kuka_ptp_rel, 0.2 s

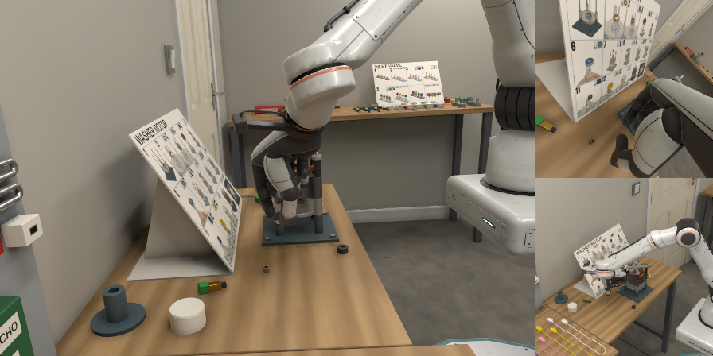R joints -31 27 99 -64 81 98, 601 166 889, 0 -2 -100, 36 -93 2, 9, tips 24 45 154, 25 88 156, 9 62 105, -14 57 94, -30 55 85. Torso joints 470. Base. Camera 599 871 1165, 2 -96 -27, -100 0 -6

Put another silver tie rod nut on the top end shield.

PTP_REL {A1 -0.31, A2 5.82, A3 -4.66, A4 1.40, A5 0.06, A6 2.55}
